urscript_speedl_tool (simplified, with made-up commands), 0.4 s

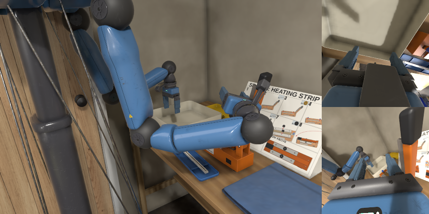R 219 234 723, 3 -9 100, 94 33 0, 58. L 24 434 1171, 0 100 0, 53 0 -85, 94. Base. Camera 1347, -3 34 94, 100 8 0

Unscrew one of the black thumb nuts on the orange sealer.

right: speedl(in_tool([-0.176, 0.001, 0.152, -0.29, -1.01, 0.27]), a=5)
right: rq_move(98)
left: speedl(in_tool([0.000, 0.000, 0.000, 0.00, 0.00, 0.00]), a=5)
left: rq_move(0)
set_base([0.000, 0.000, 0.000])
